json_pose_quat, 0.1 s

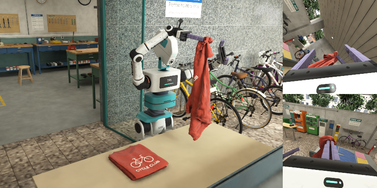R 551 -98 1606, 95 26 -17, 27 -96 0, 5. L 558 146 1523, 60 -69 41, -47 12 88, 128. Base. Camera 1660 -1396 1741, -77 56 -30, 58 81 2
{"right": {"position": [0.551, -0.098, 1.606], "rotation": [0.087, -0.758, -0.104, -0.638], "gripper": 0.005}, "left": {"position": [0.558, 0.146, 1.523], "rotation": [0.738, 0.531, 0.117, 0.400], "gripper": 0.128}, "base": [0.000, 0.000, 0.000]}

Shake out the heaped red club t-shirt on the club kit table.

{"right": {"rotation": [0.087, -0.757, -0.105, -0.639], "gripper": 0.000}, "left": {"position": [0.537, 0.118, 1.546], "rotation": [0.705, 0.539, 0.002, 0.460]}}
